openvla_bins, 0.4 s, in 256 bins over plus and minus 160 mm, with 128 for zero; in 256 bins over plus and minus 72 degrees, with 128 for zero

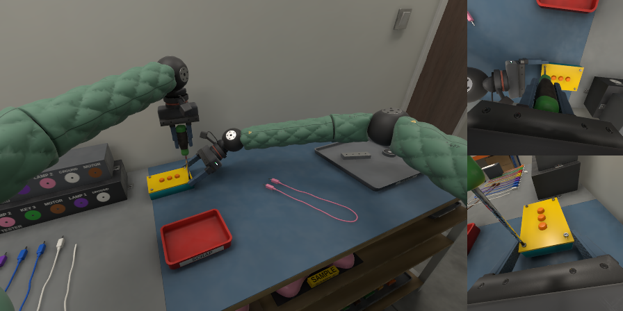R -166 68 790, -79 61 -4, -39 -45 80, 100. L -158 -39 683, 3 86 50, -96 17 -22, 31. Base. Camera 487, -4 -86 -51

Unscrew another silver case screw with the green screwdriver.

128 128 128 128 128 128 203 128 128 128 129 144 137 73 128 128 128
